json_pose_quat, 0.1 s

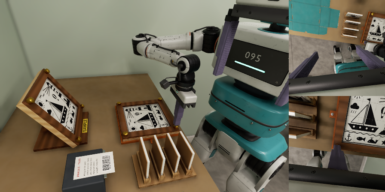R 290 -126 924, 0 0 -100, -30 -95 0, 0. L 358 105 1237, 0 0 -100, 0 -100 0, 128. Base. Camera 708 259 1391, -46 -71 -53, -85 52 5
{"right": {"position": [0.290, -0.126, 0.924], "rotation": [0.001, 0.988, -0.152, 0.001], "gripper": 0.000}, "left": {"position": [0.358, 0.105, 1.237], "rotation": [0.001, 1.000, 0.001, 0.000], "gripper": 0.128}, "base": [0.000, 0.000, 0.000]}

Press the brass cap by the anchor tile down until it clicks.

{"right": {"position": [0.290, -0.126, 0.921]}}
